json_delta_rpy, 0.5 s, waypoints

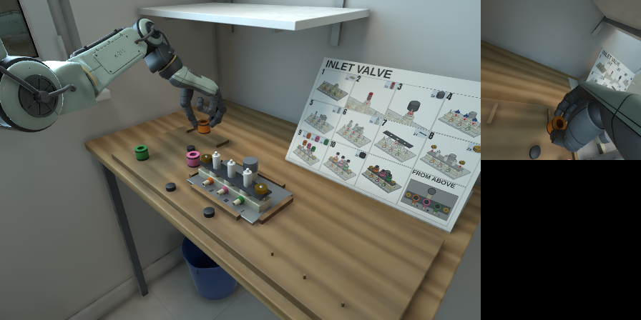R 611 -326 110, 0 0 -100, 13 -99 0, 26, tips 20 33 149, 31 77 150, 9 78 150, -14 51 68. Base. Camera -176 -351 448, 85 -8 -52, -11 -99 -2

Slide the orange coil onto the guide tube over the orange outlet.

{"arm": {"position": {"x": -113.6, "y": -16.7, "z": 36.1}, "rotation": {"roll": 0.0, "pitch": 0.4, "yaw": 3.6}, "grip": 0.10, "thumb": {"thumb_x": -0.1, "thumb_y": 8.6, "thumb_z": -1.9}, "index": {"index_x": -0.8, "index_y": -3.2, "index_z": -0.8}, "middle": {"middle_x": -0.2, "middle_y": -5.9, "middle_z": -1.9}, "ring": {"ring_x": 0.0, "ring_y": 0.0, "ring_z": -0.1}}, "base": {"forward": -0.1, "left": 0.0, "turn_left": 0.0}}
